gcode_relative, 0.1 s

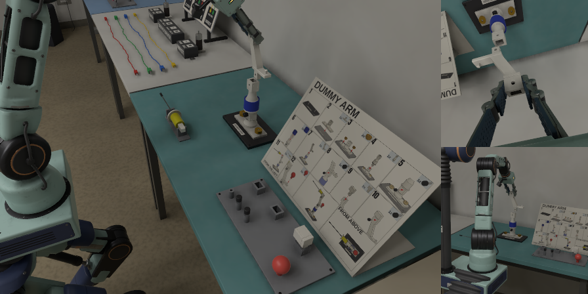R 692 149 332, 63 0 -77, -1 100 -1, 32. Base. Camera 203 -707 716, 32 70 -64, 91 -41 0

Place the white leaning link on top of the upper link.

G91 G1 X-1.3 Y3.1 Z-1.4 A0.0 B0.0 C0.0 S22.6
